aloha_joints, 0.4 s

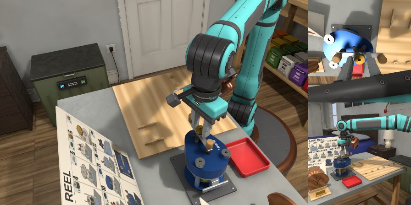R joints -37 -4 97 0 87 -157, 505 333 1024, 0 0 -100, 25 -97 0, 32. Camera 750 708 1510, -22 -71 -66, -94 33 -4
[-0.644, -0.071, 1.701, 0.000, 1.510, -2.748, 0.29]

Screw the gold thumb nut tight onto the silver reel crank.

[-0.644, -0.071, 1.701, 0.000, 1.511, -2.879, 0.13]
